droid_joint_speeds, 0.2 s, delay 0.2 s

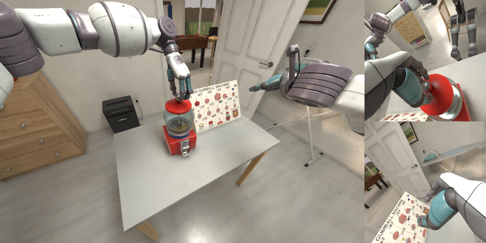R joints 112 75 -77 133 32 -79 145, 720 -334 1142, 74 35 -57, 43 -90 0, 27, tips 21 25 153, 22 92 155, 9 54 93. L joints 136 24 -107 74 144 -88 -94, 736 18 1098, 1 2 -100, 75 66 2, 38, tips 21 -29 153, 34 -88 154, 9 -87 154. Torso joints 418. Base. Head 0 41. Camera 226 0 1378, 75 0 -66, 0 -100 0

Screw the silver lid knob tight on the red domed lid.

[0.00, -0.01, 0.00, -0.01, 0.00, 0.00, 0.00, 0.77, 0.000, 0.000, 0.000, 0.000, 0.000, 0.000, 0.000, 0.000, 0.000, 0.38, 0.30, -0.44, 0.62, -0.23, 1.25, 1.57, 0.71, -0.002, -0.021, -0.001, 0.002, 0.023, -0.003, 0.000, 0.014, 0.000, 0.000, 0.000, 0.000, 0.00, 0.00, 0.00]
